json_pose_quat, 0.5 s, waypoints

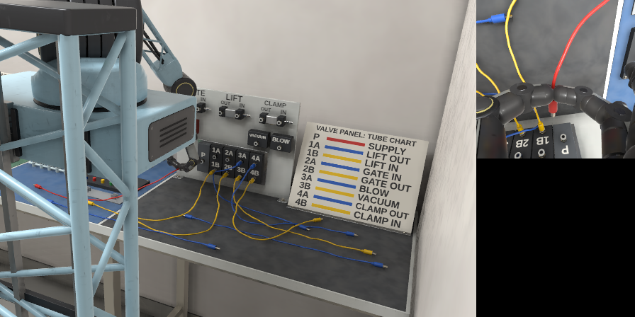R 735 212 978, 13 6 -99, 17 98 8, 0, tips 0 -14 158, 30 94 176, 0 6 161, -30 94 176. Camera -487 -442 1528, 88 33 -34, 37 -93 6
{"arm": {"position": [0.735, 0.212, 0.978], "rotation": [0.063, 0.090, 0.993, 0.035], "gripper": 0.000, "thumb": [0.000, -0.014, 0.158], "index": [0.030, 0.094, 0.176], "middle": [0.000, 0.006, 0.161], "ring": [-0.030, 0.094, 0.176]}}

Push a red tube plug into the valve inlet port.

{"arm": {"position": [0.829, 0.216, 0.941], "rotation": [0.056, 0.008, 0.997, 0.043], "thumb": [0.000, 0.002, 0.148], "index": [0.030, 0.095, 0.176], "middle": [0.000, -0.019, 0.142], "ring": [-0.030, 0.095, 0.176]}}
